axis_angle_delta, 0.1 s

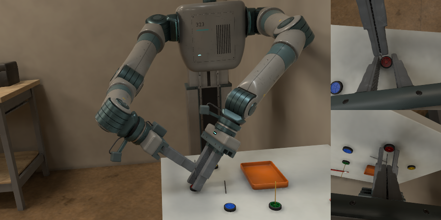R 741 -186 77, -19 71 -68, -97 -26 0, 1. L 735 -174 19, 15 -55 -82, -97 -26 0, 29. Camera 1529 -245 458, -96 0 -27, 3 100 -8

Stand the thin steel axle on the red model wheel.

right position: -0.1 -0.3 -0.7; rotation: -0.51 0.86 0.03 0.7; gripper: 0.0
left position: 0.0 0.0 0.0; rotation: -0.49 -0.87 0.01 0.1; gripper: 1.9
